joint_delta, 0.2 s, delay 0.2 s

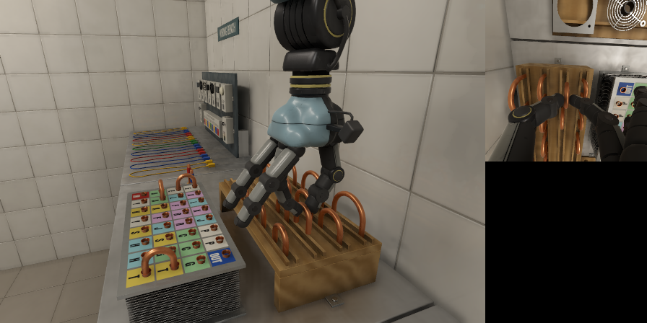R joints 40 76 28 82 -53 35 -165, 744 -269 166, 0 -1 -100, -100 0 0, 6, tips 0 -15 176, 30 120 161, 0 14 178, -30 120 161. Torso joints 932. Camera 512 -628 382, 31 89 -32, 94 -33 -2

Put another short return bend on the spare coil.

R505421460653471425572494t500502499i500497503m500496499r500497503
